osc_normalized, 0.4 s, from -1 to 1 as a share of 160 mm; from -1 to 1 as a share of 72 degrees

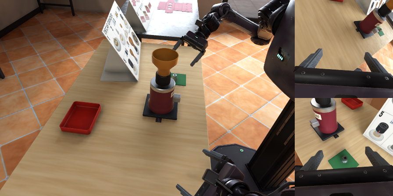R 387 -321 131, 69 40 -60, 59 -79 16, 110. L 513 248 121, 26 -77 -58, -73 -55 41, 110. Base. Camera 693 513 641, -12 -74 -67, -99 15 2

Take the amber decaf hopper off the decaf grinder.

[0.000, 0.000, 0.000, 0.000, 0.000, 0.000, -1.00, -0.009, -0.077, 0.043, 0.003, -0.014, 0.000, -1.00, 0.000, 0.000, 0.000]
